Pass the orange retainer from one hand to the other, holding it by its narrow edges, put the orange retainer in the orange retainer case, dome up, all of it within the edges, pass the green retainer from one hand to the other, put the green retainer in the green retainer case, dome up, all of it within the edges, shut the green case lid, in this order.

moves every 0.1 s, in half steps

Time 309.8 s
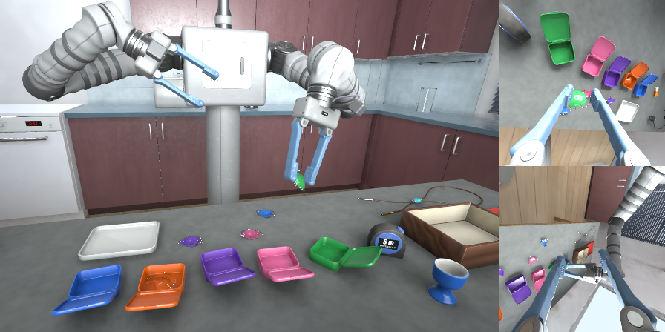C519 R475510424583552518540420545070e353509448 L530555381480593470415468458037e582520471

L554560443476504459500
L554560443475504457500
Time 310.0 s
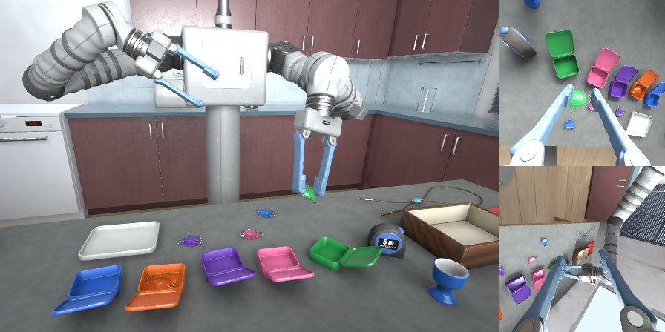C519 R475510424583552518540420545070e353509448 L535560376491593464411476461037e580521470

L555562445473504458500
L550566448476504459500
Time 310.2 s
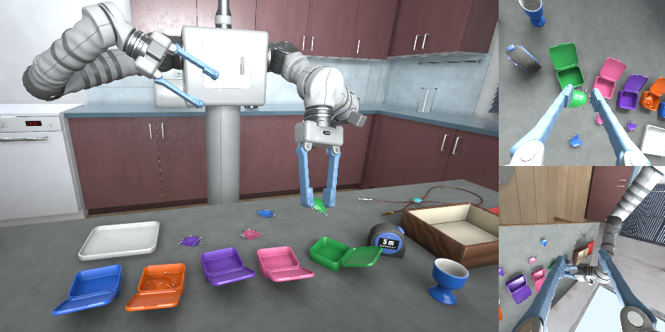C519 R475510424583552518540420545070e353509448 L538564373499591459409482463037e579523470

L543574454477504463500
L532574466480502468500
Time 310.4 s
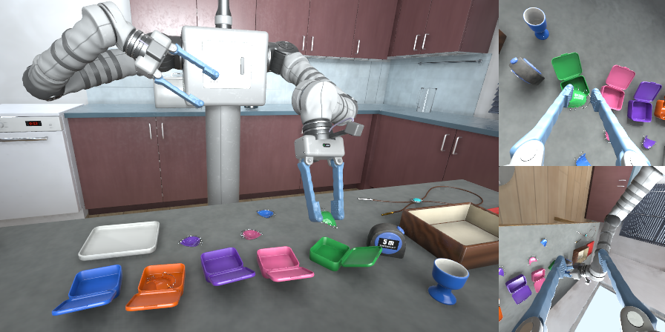C519 R475510424583552518540420545070e353509448 L543571368511587452407492465037e577525471

L519568480485502477500
L508550491490502486500
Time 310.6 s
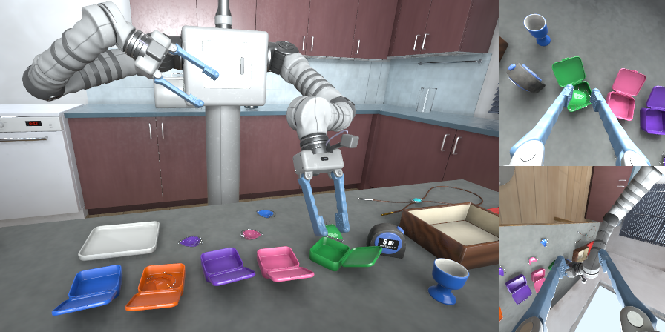C519 R475510424583552518540420545070e353509448 L545575366516584449406497466037e576528471

L501528498
hold
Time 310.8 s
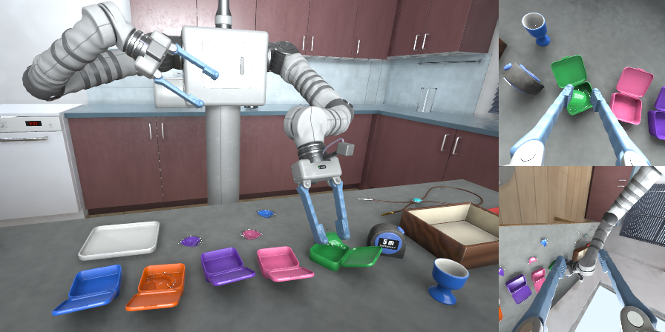C519 R475510424583552518540420545070e353509448 L546579365519582447406500466037e576529472

hold
hold
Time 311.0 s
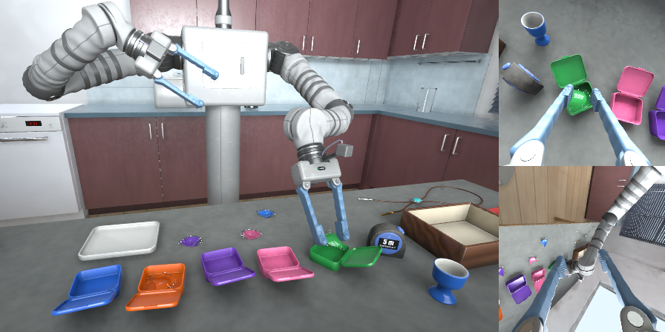C519 R475510424583552518540420545070e353509448 L546580365519582446406500467037e576529472

L500514500
L500524500
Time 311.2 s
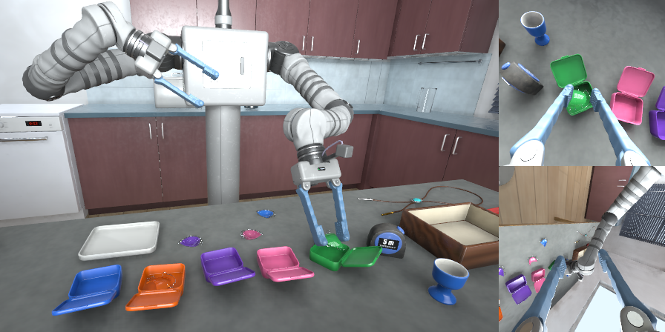C519 R475510424583552518540420545070e353509448 L546580365519582446406500467037e576529472

L500534500
L498534501
